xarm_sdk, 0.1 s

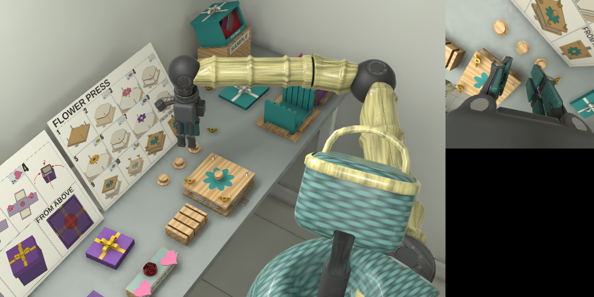R 772 -161 925, 0 0 -100, 71 -70 0, 40. Base. Camera -290 462 2143, 57 -40 -72, -57 -82 0
arm.set_servo_cartesian([771.9, -160.8, 925.5, -179.8, 0.2, 45.2])
arm.set_gripper_position(301)
base.move(0.0, 0.0, 0.0)

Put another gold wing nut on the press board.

arm.set_servo_cartesian([798.4, -204.0, 924.1, -179.9, 0.2, 46.0])
base.move(0.1, 0.0, 0.0)
